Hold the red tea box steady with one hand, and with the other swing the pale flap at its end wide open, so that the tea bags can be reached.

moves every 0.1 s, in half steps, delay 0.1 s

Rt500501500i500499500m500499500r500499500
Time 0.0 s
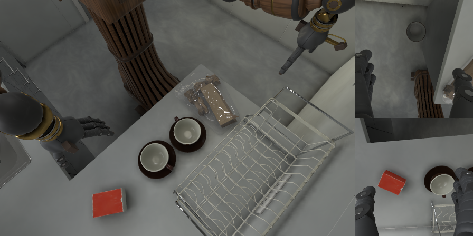C568 R423633286500600500572500570126t500425645i523574647m500574647r477574647e355543327 L596652367500600500428500430126t500576645i523426647m500426647r477426647e540622425

R497504496498496498500t500505500i500495500m500495500r500495500
R492512489497490496500
R487522478495482495500t500504500i500496500m500496500r500496500 L498498500
R483530468491476493500i500501500m500501500r500501500
R481534464491474491500t500509502i500496501m500496501r500496501
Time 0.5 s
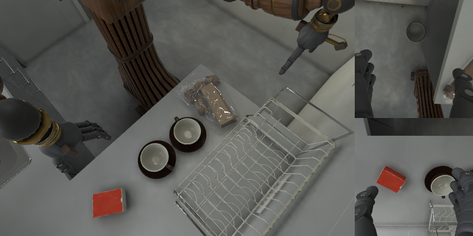C568 R421637282503600497564500577121t500430645i523568647m500568647r477568647e352549327 L596652367500600500428500430126t500576645i523426647m500426647r477426647e540622425

R481538462491472491500t500502500i500498500m500498500r500498500
R482542458489470493500t500511503i500494502m500494502r500494502
R484544456487468494500t500497499i500501499m500501499r500501499e483586508
R484546456487468494500t500505501i500498500m500498500r500498500e488612512
R488548457491468493500t500514502i500493501m500493501r500493501e498620516
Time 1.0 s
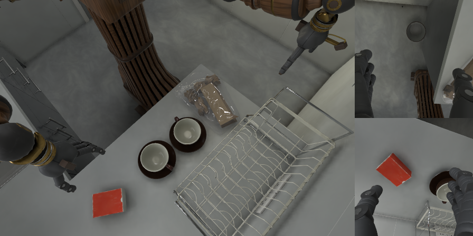C568 R417649270513599490539504592112t500435647i523565648m500565648r477565648e343573329 L596652367500600500428500430126t500576645i523426647m500426647r477426647e540622425

R490550457491468493500t500500499i500501500m500501500r500501500
R495552452491468495500t500493498i500503499m500503499r500503499
R497552450493466495500t500489497
R499554450493466495500
R499552448493466495500
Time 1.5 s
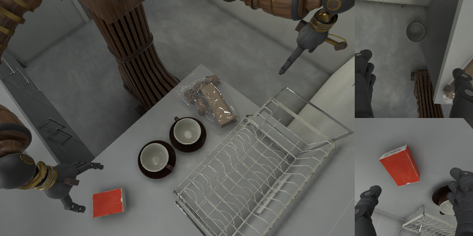C568 R415663257523597489509509599115t500434646i523566647m500566647r477566647e349605332 L596652367500600500428500430126t500576645i523426647m500426647r477426647e539622425

R499546454495468495500
R501540462497474496500
R500530470497480496500
R499520480496486499500
R499510490
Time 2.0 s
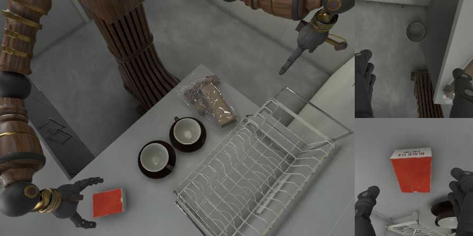C568 R415674246530595494485511598117t500432645i523567647m500567647r477567647e364620329 L596652367500600500429500430126t500576645i523426647m500426647r477426647e540622425

R498500498498498500500 L498498502
hold
L502498502
hold
R502500500 L502500502
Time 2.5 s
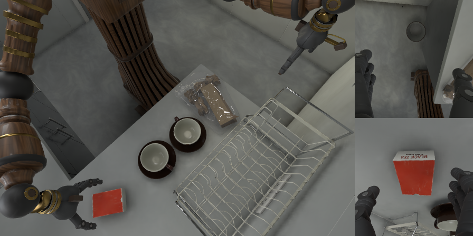C568 R415675245530595493482513598117t500432645i523567647m500567647r477567647e366621329 L596652367500600500428500430126t500576645i523426647m500426647r477426647e539622425

R500502502t500506500i500495500m500495500r500495500
R503512504
R505522503
R507532503502500500500i500496500m500496500r500496500 L498500498
R508536503t500501500i500496500m500496500r500496500 L500500498
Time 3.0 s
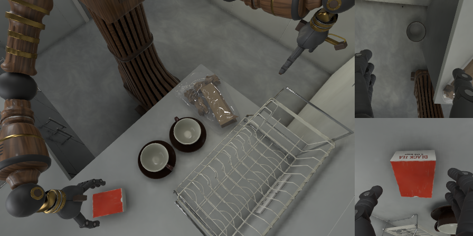C568 R416679246530595493482513598106t500437645i523562647m500562647r477562647e367622329 L596652367500600500428500430126t500576645i523426647m500426647r477426647e540622425

R513538504t500501500i500496500m500496500r500496500
R512536502t500503500i500496500m500496500r500496500
R510530503t500503500i500496500m500496500r500496500
R507522503t500503500i500496500m500496500r500496500
R504516501t500503500i500495500m500495500r500495500
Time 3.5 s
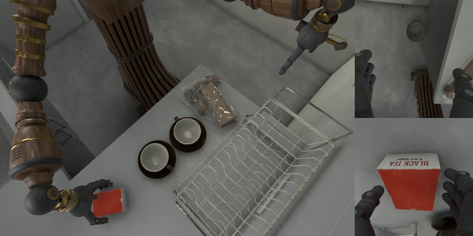C568 R419689246530595494482512598098t500440645i523556647m500556647r477556647e373627330 L596652367500600500428500430126t500576645i523426647m500426647r477426647e540622425

R502510502t500503500i500495500m500495500r500495500
R500504500t500504500i500495500m500495500r500495500
Rt500504500i500495500m500495500r500495500
Rt500504500i500495500m500495500r500495500 L498498502
R500498502t500504500i500495500m500495500r500495500
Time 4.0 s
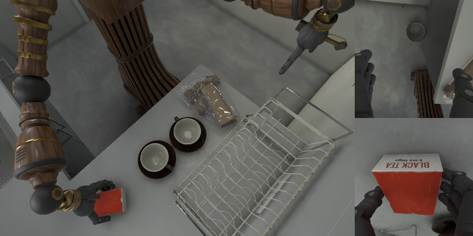C568 R420691246530595494482512598087t500444645i523549647m500549647r477549647e374628331 L596652368500600500429500430126t500576645i523426647m500426647r477426647e539622426

R500500500t500504500i500495500m500495500r500495500
R498500500t500505500i500495500m500495500r500495500
Rt500502500i500495500m500495500r500495500
Rt500500499i500501500m500500499r500495500
Rt500504500i500499500m500499500r500499500 Li500495498r500495498
